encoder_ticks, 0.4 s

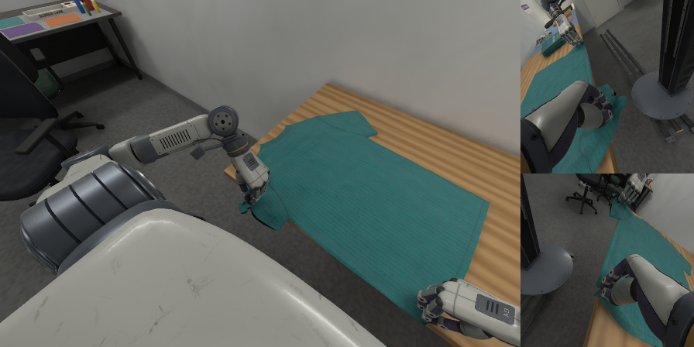R joints 8 70 -21 128 96 -69 -42, 325 -231 55, -13 1 -99, 13 99 -1, 0, tips 14 37 125, 22 49 125, 6 51 125, -12 48 122, -28 49 109. L joints -2 61 -4 129 97 -87 -46, 299 244 66, -17 1 -99, -1 100 1, 0, tips 17 -47 123, 19 -62 125, 5 -46 125, -12 -49 122, -28 -51 109. Torso joints 658. Base. Head 39 54. Camera 107 46 560, 46 37 -81, 63 -78 0
2134,2849,1809,3510,3145,1265,1568,0,14,37,125,22,49,125,6,51,125,-12,48,122,-28,49,109,2026,2737,1999,3520,3151,1061,1520,0,17,-47,123,19,-62,125,5,-46,125,-12,-49,122,-28,-51,109,658,0,0,2048,2489,2665

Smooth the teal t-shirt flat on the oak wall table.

2136,2858,1807,3499,3192,1229,1553,0,20,77,102,18,27,113,5,41,119,-12,48,122,-28,49,109,2016,2747,1993,3544,3180,1049,1574,0,21,-79,103,20,-42,117,5,-37,119,-12,-49,122,-27,-52,109,658,0,0,2048,2489,2665
